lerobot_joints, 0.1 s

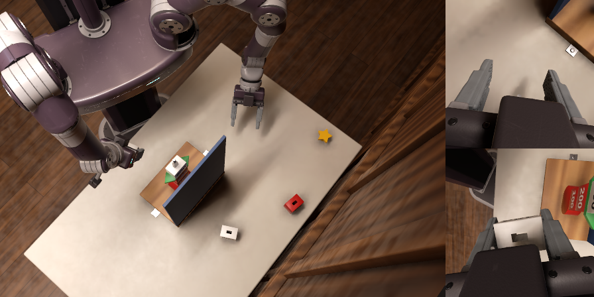R joints -9 6 52 109 42 34 -157, 262 -70 255, -27 33 -90, 79 61 -1, 56. L joints 61 43 69 79 -85 -45 -15, 298 298 89, 58 -41 -71, -57 -82 0, 71. Torso joints 812. Base. Camera 714 -28 1487, -25 15 -96, 47 88 1
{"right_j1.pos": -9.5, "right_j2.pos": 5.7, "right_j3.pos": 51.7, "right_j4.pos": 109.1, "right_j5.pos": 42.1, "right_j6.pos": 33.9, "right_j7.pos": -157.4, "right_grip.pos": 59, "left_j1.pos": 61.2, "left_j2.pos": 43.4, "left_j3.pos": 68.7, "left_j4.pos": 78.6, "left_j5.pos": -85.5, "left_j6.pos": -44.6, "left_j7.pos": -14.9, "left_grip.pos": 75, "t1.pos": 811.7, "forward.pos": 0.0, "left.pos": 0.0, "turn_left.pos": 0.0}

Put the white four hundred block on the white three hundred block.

{"right_j1.pos": -10.2, "right_j2.pos": 3.0, "right_j3.pos": 50.5, "right_j4.pos": 110.8, "right_j5.pos": 46.7, "right_j6.pos": 33.3, "right_j7.pos": -151.3, "right_grip.pos": 52, "left_j1.pos": 61.2, "left_j2.pos": 43.4, "left_j3.pos": 68.7, "left_j4.pos": 78.6, "left_j5.pos": -85.5, "left_j6.pos": -44.6, "left_j7.pos": -14.9, "left_grip.pos": 75, "t1.pos": 811.7, "forward.pos": 0.2, "left.pos": -0.1, "turn_left.pos": 0.0}
